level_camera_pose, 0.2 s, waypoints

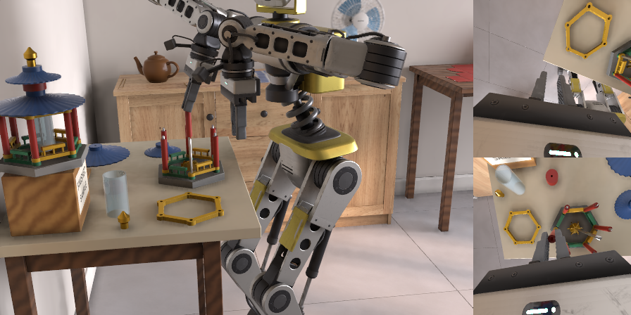R -131 342 1393, -33 94 -9, -27 0 96, 14. L -3 345 1163, 0 100 0, -27 0 96, 22. Base. Camera 1358, -1 33 94, 100 2 0
R467586598467594491473500596014 L499586541500600500473500596022 B500500500

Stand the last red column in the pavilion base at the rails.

R467587598467594491473500596001
